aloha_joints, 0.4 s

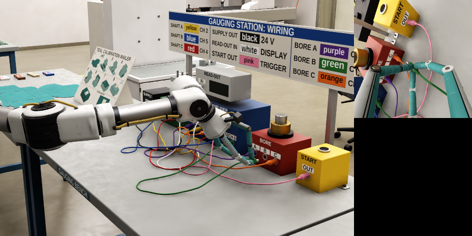R joints 113 67 -94 59 -81 54 -12, 817 -564 927, 68 2 -74, -73 -2 -68, 7, tips 0 -7 197, 9 4 198, -12 5 198. Torso joints 183. Base. Camera 98 -1719 1447, 38 88 -28, 92 -40 -1
[1.974, 1.176, -1.639, 1.032, -1.422, 0.948, -0.216, 0.04, 0.000, -0.007, 0.197, 0.009, 0.004, 0.198, -0.012, 0.005, 0.198, 0.183, 0.000, 0.000, 0.000]

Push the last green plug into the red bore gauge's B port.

[1.877, 1.145, -1.642, 1.105, -1.360, 0.754, -0.253, 0.06, 0.000, -0.001, 0.195, -0.018, -0.002, 0.186, 0.014, -0.001, 0.187, 0.185, 0.000, 0.000, 0.000]
